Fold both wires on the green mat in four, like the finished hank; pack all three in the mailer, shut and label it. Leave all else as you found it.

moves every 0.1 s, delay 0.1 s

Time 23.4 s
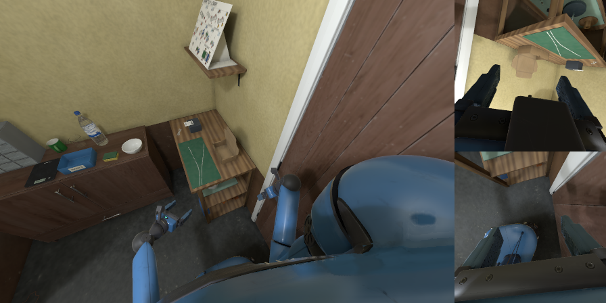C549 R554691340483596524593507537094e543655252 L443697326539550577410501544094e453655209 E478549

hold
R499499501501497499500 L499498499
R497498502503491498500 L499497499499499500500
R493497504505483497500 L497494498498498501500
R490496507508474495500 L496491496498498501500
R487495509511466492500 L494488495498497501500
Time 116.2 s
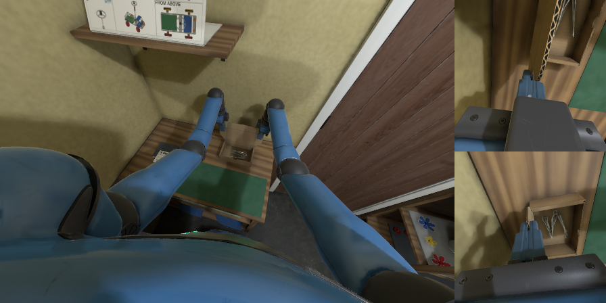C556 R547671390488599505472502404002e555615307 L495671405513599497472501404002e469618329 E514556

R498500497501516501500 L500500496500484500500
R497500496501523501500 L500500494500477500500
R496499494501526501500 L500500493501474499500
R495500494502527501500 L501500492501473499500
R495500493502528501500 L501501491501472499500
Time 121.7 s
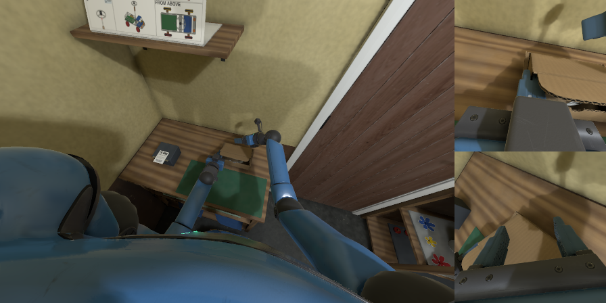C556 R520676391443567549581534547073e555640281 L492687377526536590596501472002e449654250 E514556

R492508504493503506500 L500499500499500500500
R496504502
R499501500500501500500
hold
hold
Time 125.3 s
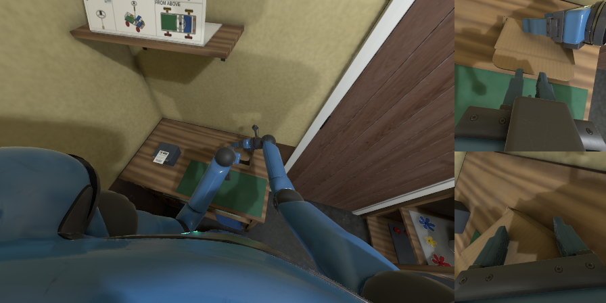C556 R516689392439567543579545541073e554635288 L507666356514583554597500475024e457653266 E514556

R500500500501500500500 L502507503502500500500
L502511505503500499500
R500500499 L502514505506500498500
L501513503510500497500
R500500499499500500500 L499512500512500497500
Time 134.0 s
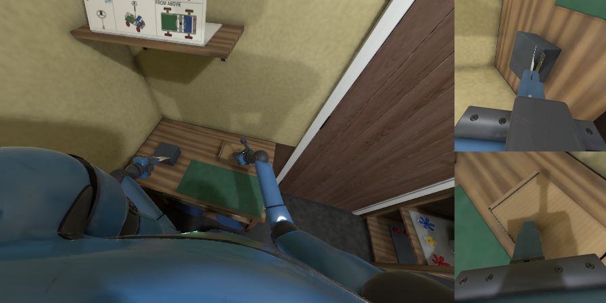C556 R512690373452571552574500567000e552649263 L410672354518566573495575434000e454654256 E514556

R510486507 L552499514494501500500
R515483511 L552499513495501502500
R519485514 L551499514496501503500
R523488517 L551500514498501503500
R523491517 L551500514500501504500
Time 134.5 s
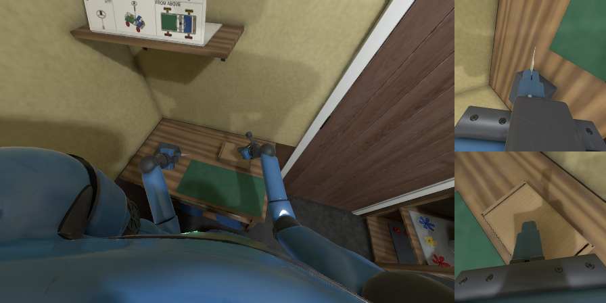C556 R519683378452571552574500567000e553647267 L439671362516574566492567427000e454654252 E514556

R521492516 L552500513501501504500
R516494511 L552501511503501503500
R509496506 L551504509505501503500
R504498503 L552506506506502503500
L553507504508502502500
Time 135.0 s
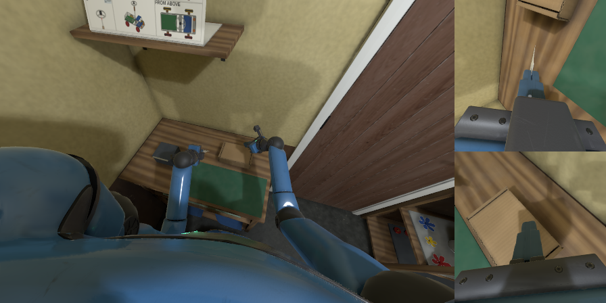C556 R528680385452571552574500567000e556644274 L467673368512571569486570430000e451654251 E514556

L553508504509501501500
L553508504510501500500
L553508504511501499500
L552508504511501498500
L548507503510501497500
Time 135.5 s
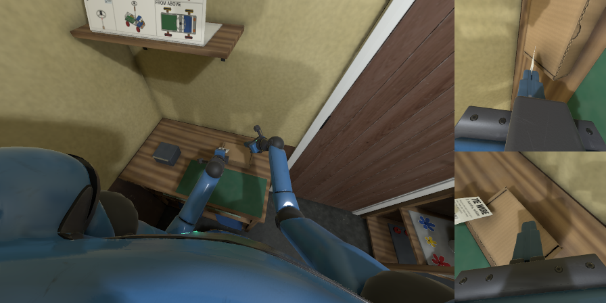C556 R528680385453571552574500567000e556644274 L497677370512558581484582444000e449654254 E514556

L541505503509500497500
L528504502506500497500
L516502501503501498500
L506501500
hold
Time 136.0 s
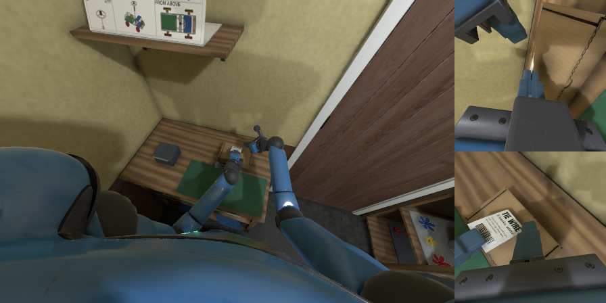C556 R528680385453571552574500567000e556644274 L513679371514547587487588455000e453654259 E514556

hold
R497501500 L500503500
R493502501 L500507501
R488504502 L500512501501500500500
R485506503 L500515500
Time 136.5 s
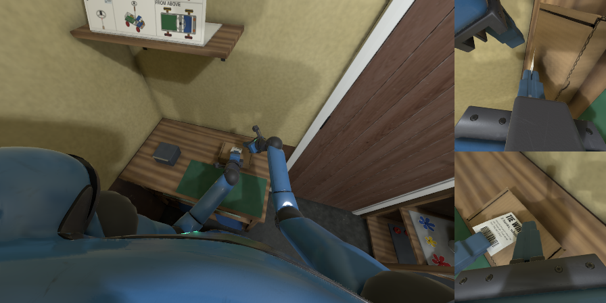C556 R526681385452571552574500567000e555644274 L514681372515547587487588455000e453654260 E514556

R483508504 L500516499
R483509503 L499515499
R486511502501500500500 L499511499
R489513501 L500508499500500500510
R493513500 L500504499500500500509
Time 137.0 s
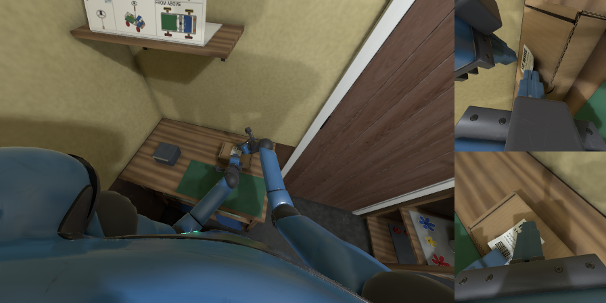C556 R517687387452571553574500567000e553643276 L513689371515546587487588455000e453654260 E514556

R495511499
R498507499
R500504500 L500500499
L499501496
R500502499 L498500493
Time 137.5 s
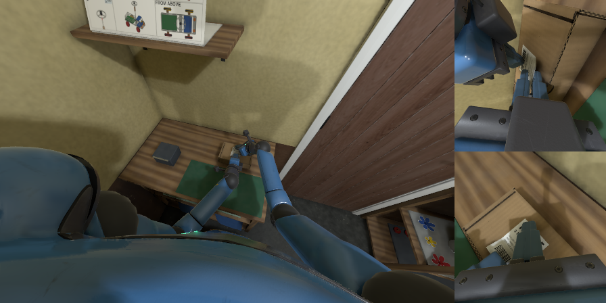C556 R516690387452570553574499567000e552642277 L513689371515546588487589456008e453654260 E514556

R499500498 L494498486
R499498496 L490495480
R498495493 L483488475
R497494490 L476482472500500500540
R497497488 L467478476500500500540
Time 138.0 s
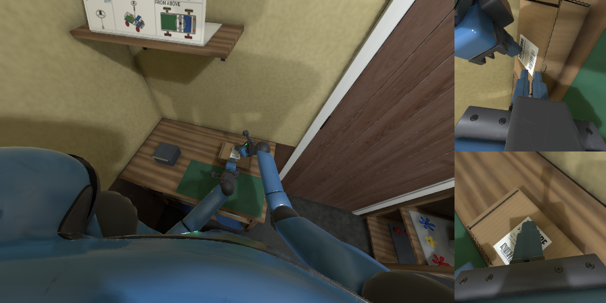C556 R515689384452570553574500567000e551643274 L507686361515547587487588455009e446654252 E514556

R497502488 L461476483500500500540
R498504493 L460476490500500500540
R499505497 L462478495500499500540
R499502498 L471484498501499500529
R499498497 L482490499
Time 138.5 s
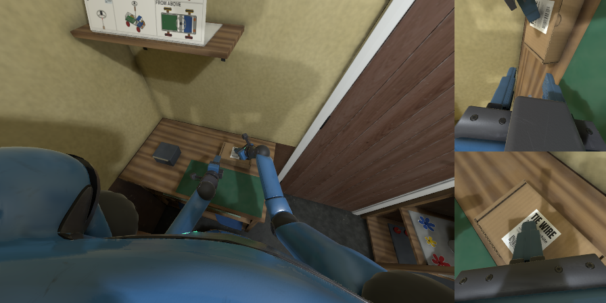C556 R514690381453570553574500567000e552646270 L487673354515547587488588455052e437650235 E514556

R498495493 L492495499
R497494490
R497498488
R497502489
R498505493
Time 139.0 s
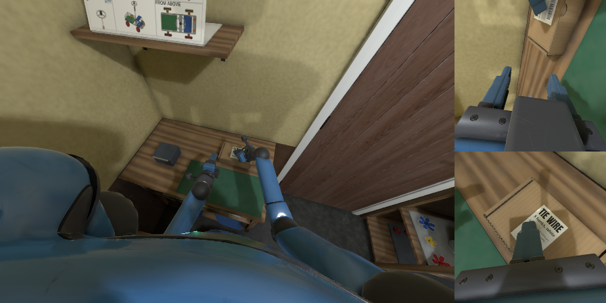C556 R513689376453570553574500567000e552647266 L484672353514546587488589455060e437649232 E514556

R499504497
R500498498
R501491497500500500540
R505483492500500500540
R511477485500500500540
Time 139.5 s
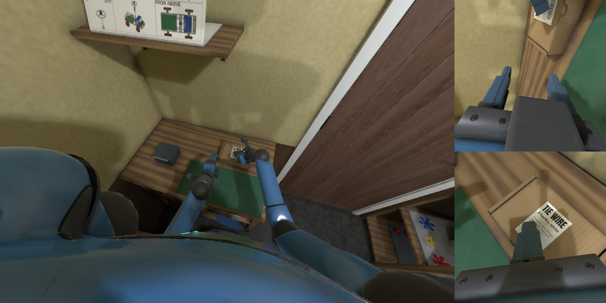C556 R512687373453570553574500567000e552648263 L484672353514546587488589455060e437649232 E514556

R518474477500500500540
R523473470500500500540
R525474468
R522478470
R515485479
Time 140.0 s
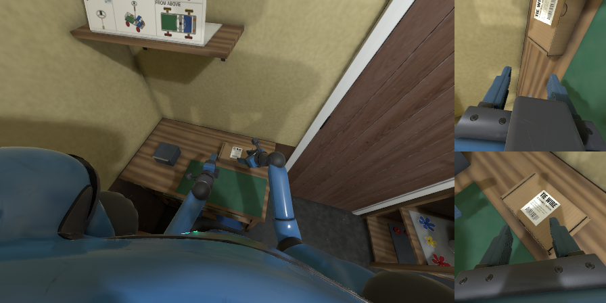C556 R524673359453570553574499567060e555652252 L484672353514546588488589455060e437649232 E514556

R509492488
R504496495
hold
hold
hold
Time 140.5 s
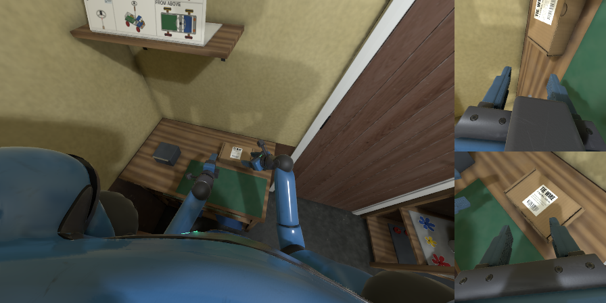C556 R527670354453570553574499567060e556653247 L484672353514546588488589455060e437649232 E514556

R500500500
hold
hold
hold
hold
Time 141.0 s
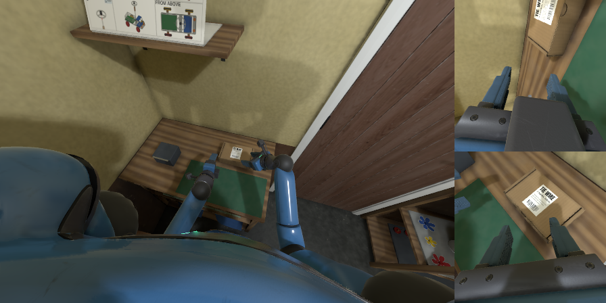C556 R527670354453570553574500567060e556653247 L484672353514546588488589455060e437649232 E514556

hold
hold
hold
hold
hold
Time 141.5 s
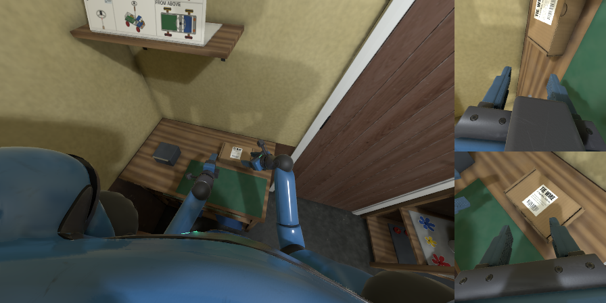C556 R527670354453570553574500567060e556653247 L484672353514546588488589455060e437649232 E514556

done
